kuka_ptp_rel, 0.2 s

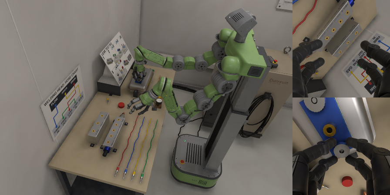R joints -11 46 27 39 122 145 -22, 660 -82 133, -1 0 -100, -91 41 0, 15, tips 18 -15 147, 18 16 146, -18 15 147, -18 -15 147. L joints 22 32 -2 127 110 160 -48, 561 395 250, 60 24 -76, 51 62 60, 64, tips 18 40 147, 18 -40 147, -18 -39 146, -18 39 146. Torso joints 680. Base. Camera 345 1250 1136, 13 -74 -66, -97 -23 7

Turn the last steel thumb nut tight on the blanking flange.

R: PTP_REL {A1 0.10, A2 -1.78, A3 4.54, A4 -3.55, A5 1.91, A6 -2.45, A7 -22.78}
R: GRIP(15.2)
L: PTP_REL {A1 0.00, A2 -0.01, A3 0.02, A4 0.01, A5 -0.04, A6 0.05, A7 -0.04}
L: GRIP(64.3)
